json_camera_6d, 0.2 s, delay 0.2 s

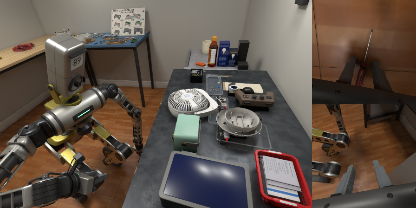R -215 267 644, 35 18 92, 93 4 -36, 39. L -127 466 1560, 12 77 63, 92 16 -36, 34. Base. Camera 1271, -8 -82 -57
{"right": {"position": [-0.215, 0.267, 0.644], "rotation": [0.104, -0.983, 0.152, 0.931, 0.043, -0.363], "gripper": 0.039}, "left": {"position": [-0.127, 0.466, 1.560], "rotation": [0.371, -0.624, 0.688, 0.921, 0.155, -0.357], "gripper": 0.034}, "base": [0.000, 0.000, 0.000]}

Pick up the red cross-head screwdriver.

{"right": {"position": [-0.215, 0.267, 0.645], "rotation": [0.104, -0.983, 0.152, 0.931, 0.042, -0.363], "gripper": 0.039}, "left": {"position": [-0.128, 0.465, 1.559], "rotation": [0.371, -0.624, 0.688, 0.921, 0.155, -0.357], "gripper": 0.000}, "base": [0.000, 0.000, 0.000]}
